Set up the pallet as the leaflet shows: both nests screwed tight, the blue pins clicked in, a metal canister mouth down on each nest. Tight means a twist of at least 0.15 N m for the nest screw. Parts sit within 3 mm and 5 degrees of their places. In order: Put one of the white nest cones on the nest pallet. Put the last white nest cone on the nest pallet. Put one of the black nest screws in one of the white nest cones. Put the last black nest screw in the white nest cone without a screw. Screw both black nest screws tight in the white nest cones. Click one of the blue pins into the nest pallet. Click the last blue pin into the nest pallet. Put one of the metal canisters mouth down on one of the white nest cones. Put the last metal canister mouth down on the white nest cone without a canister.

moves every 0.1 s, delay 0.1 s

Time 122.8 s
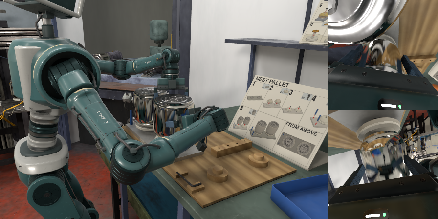C517 R517584483460536584410499457110e479574392 L509583514502598478599501512110e450550569

hold
hold
R494500511 L501499486
R494501511 L501500486
R494505511 L501503486
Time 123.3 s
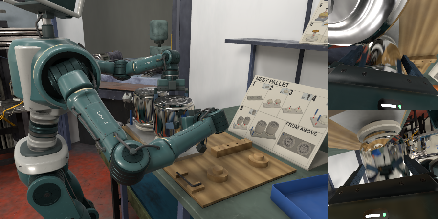C517 R517584483460536584410500457110e479575392 L509583514502598478599501511110e450550569

R494507512 L501506486
R494505512 L501504486
R494503511501500501500 L501502486
hold
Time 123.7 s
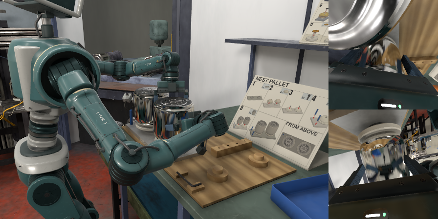C517 R517586483460535585410500457110e479575392 L509585514502598478599501511110e450551569

hold
R499502503 L501501496
R503500495 L500498504
R506496489 L500489507
